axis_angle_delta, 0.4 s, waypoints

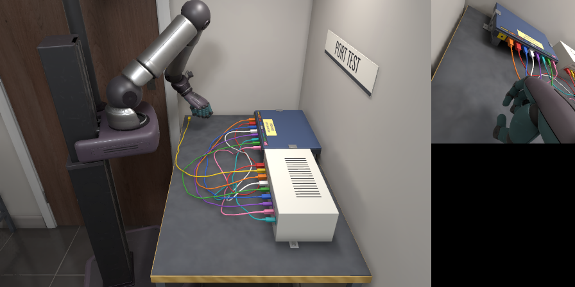R 370 254 49, 4 4 -100, 79 -62 0, 6, tips 17 32 107, 18 63 108, 6 43 74, -10 41 66, -22 39 59. Base. Camera 104 -1018 710, 21 82 -52, 97 -26 -1

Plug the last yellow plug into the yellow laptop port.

position: -5.3 5.7 -2.5; rotation: 0.02 -0.01 1.00 25.5; gripper: 0.7; thumb: 0.0 0.0 0.0; index: 0.0 0.0 0.0; middle: 0.0 0.0 0.1; ring: 0.0 0.0 0.0; little: 0.0 0.0 0.0
base: 0.0 0.0 0.0
